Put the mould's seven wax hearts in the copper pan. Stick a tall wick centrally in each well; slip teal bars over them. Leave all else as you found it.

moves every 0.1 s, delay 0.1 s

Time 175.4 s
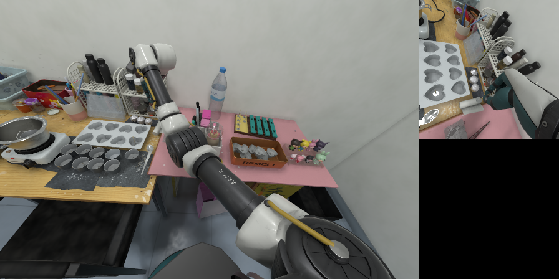C545 R444593390500600495428504570000t515539624i516554626m506544571r490541562l478540556e495576313 E462536

R464540482503502500500
R470543484503502500500
R480539489
R489531493
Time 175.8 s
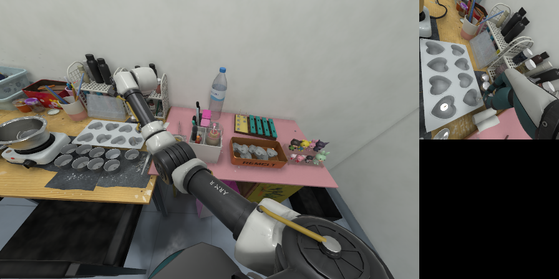C545 R430610384500600499430501572000t515539624i516554626m506544571r490541562l478540556e488584304 E462536

R496516497
R499506498
hold
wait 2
Ri501496498
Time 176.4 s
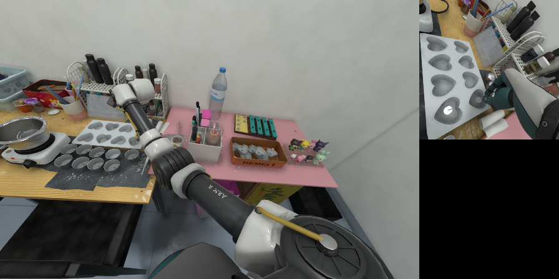C545 R428617384500600499430500572000t515539624i516554626m506544571r490541562l478540556e487587302 E462536

R501497500
hold
R501498500
hold
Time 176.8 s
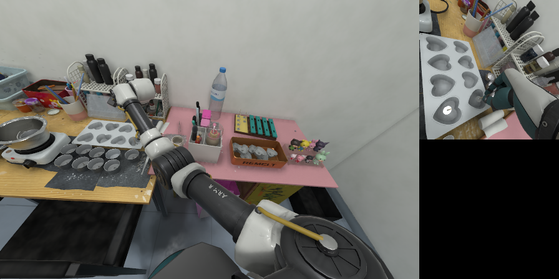C545 R429617384500600499430500572000t515539624i517553625m506544571r490541562l478540556e487587302 E462536

hold
hold
R501501497503500501500
R502506496506500502500t500503499i500498500
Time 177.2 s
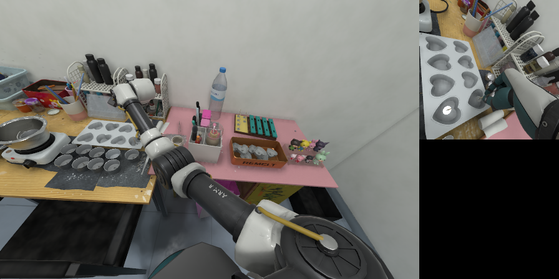C545 R429617384500600500430500572000t515539624i517553625m506544571r490541562l478540556e488587302 E462536

R502513496505500501500
R501516498504500501500
R500517498
R500516498
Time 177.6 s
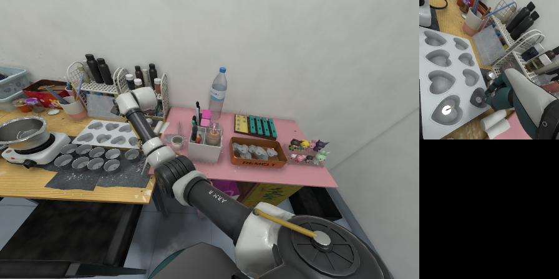C545 R429623384498600506430494572000t515539624i516554626m506544571r490541562l478540556e489593299 E462536

R500511499
R500508499
R500504498
hold
